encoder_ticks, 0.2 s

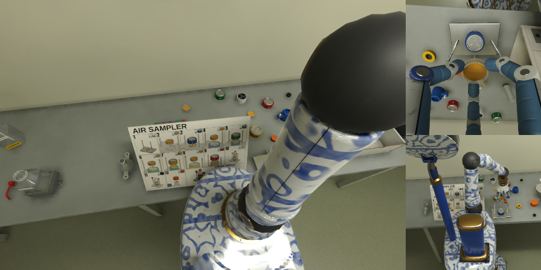R joints -32 6 -78 138 8 41 -118, 262 -197 197, 0 0 -100, 42 91 0, 34, tips 0 -22 146, 23 14 146, -22 13 146. Torso joints 573. Base. Head -6 60. Camera 6 144 781, 50 -5 -87, -10 -99 0
1688,2114,1158,3617,2144,2518,706,34,0,-22,146,23,14,146,-22,13,146,573,0,0,2048,1980,2732

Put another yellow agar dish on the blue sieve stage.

1838,2204,1285,3637,2289,2469,566,19,0,-14,143,12,7,142,-13,7,142,573,0,0,2048,1980,2732
